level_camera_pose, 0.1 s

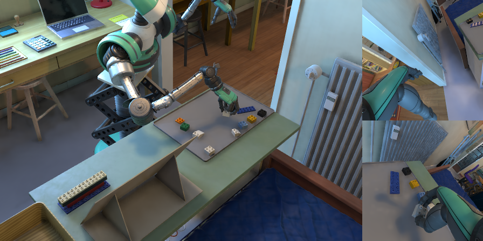R 224 1046 1330, -1 100 0, 94 0 -33, 26, tips 15 25 124, 24 66 125, 7 66 125, -9 40 61, -20 39 55. L 245 905 1933, 0 100 0, -92 0 38, 96, tips 15 12 123, 21 -106 124, 4 -106 125, -13 -107 122, -28 -104 102. Base. Camera 1115, 1 64 77, 100 -1 0
R556762582499600500594500467026t500500500i500500500m500500500r500500500l500500500 L561726733500600500408500538096t500500500i500500500m500500500r500500500l500500500 B500500500

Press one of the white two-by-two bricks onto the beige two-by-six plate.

R545759574499600500594501465011t503533488i498483494m499483493r500501497l500500499
